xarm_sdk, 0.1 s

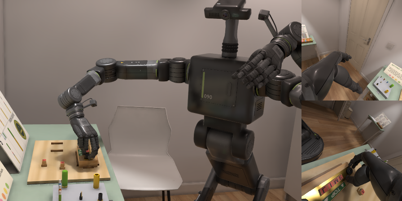R 472 -327 842, 0 0 -100, 12 99 0, 30, tips 15 24 125, 24 69 126, 6 70 126, -10 40 66, -22 39 60. L 468 225 1211, 43 -60 -68, -86 -50 -10, 96, tips 15 12 123, 21 -106 124, 4 -106 125, -13 -107 122, -28 -104 102. Camera 1345 562 1320, -80 -56 -21, -59 81 7
right.set_servo_cartesian([472.5, -326.6, 841.6, 179.9, 0.1, 172.9])
right.set_gripper_position(267)
right.move_thumb(14.9, 24.4, 124.6)
right.move_index(23.8, 69.0, 125.7)
right.move_middle(6.4, 70.0, 125.6)
right.move_ring(-9.9, 40.2, 66.0)
right.move_little(-21.7, 38.9, 59.8)
left.set_servo_cartesian([468.2, 225.2, 1211.0, -171.5, -46.6, -66.1])
left.set_gripper_position(850)
left.move_thumb(15.0, 12.0, 123.1)
left.move_index(21.1, -105.6, 124.2)
left.move_middle(4.0, -106.2, 125.3)
left.move_ring(-12.6, -106.9, 121.5)
left.move_little(-28.2, -104.4, 102.2)

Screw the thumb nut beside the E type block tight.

right.set_servo_cartesian([472.7, -325.8, 841.4, 179.9, 0.0, 202.4])
right.set_gripper_position(265)
right.move_thumb(15.2, 23.6, 124.7)
right.move_index(23.8, 69.1, 125.6)
right.move_middle(6.4, 69.8, 125.6)
right.move_ring(-9.9, 40.2, 65.9)
right.move_little(-21.3, 39.2, 59.1)
left.set_servo_cartesian([468.7, 225.1, 1210.7, -171.5, -46.7, -66.2])
